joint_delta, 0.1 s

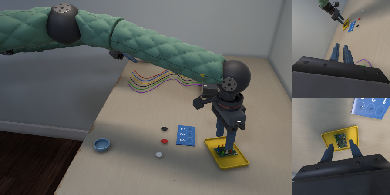R joints 96 24 105 49 -103 -77 -39, 763 -969 59, 6 -4 -100, 55 83 0, 49. L joints 68 -11 -63 58 -75 42 -120, 837 -513 162, -4 -97 -26, -36 25 -90, 14. Torso joints 546. Camera 162 -1219 569, 62 59 -52, 69 -72 1

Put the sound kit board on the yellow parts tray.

R526499490501481483503500 L501500500499500500500500
